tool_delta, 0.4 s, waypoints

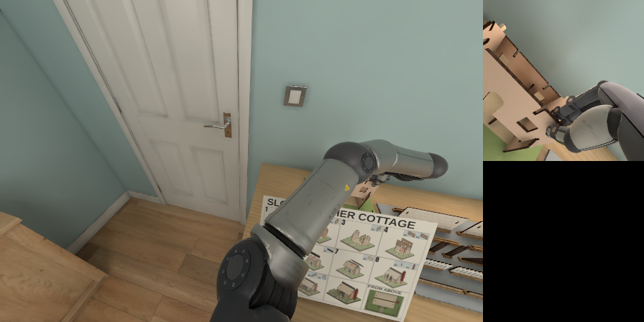R 509 463 420, -3 100 1, 30 -1 95, 0, tips 13 32 104, 20 43 105, 5 43 105, -8 36 47. Base. Head -75 40. Camera 630, 0 64 77, 100 0 0

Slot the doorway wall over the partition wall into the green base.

R500499507500500500500t503524489i496487494m499492494r500500500 B500500500 E501500
